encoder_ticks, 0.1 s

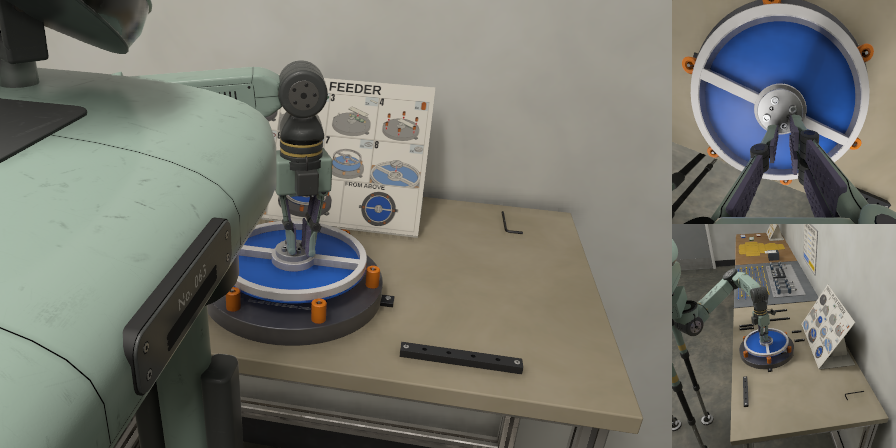R joints -47 111 72 116 63 95 -100, 605 -115 106, 0 0 -100, 44 -90 0, 14. Torso joints 603. Base. Camera -261 -306 589, 88 14 -45, 17 -98 4
1512,3314,2869,3372,2764,3132,912,14,603,0,0,2048

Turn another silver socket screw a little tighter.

1512,3311,2873,3375,2768,3129,912,14,603,0,0,2048
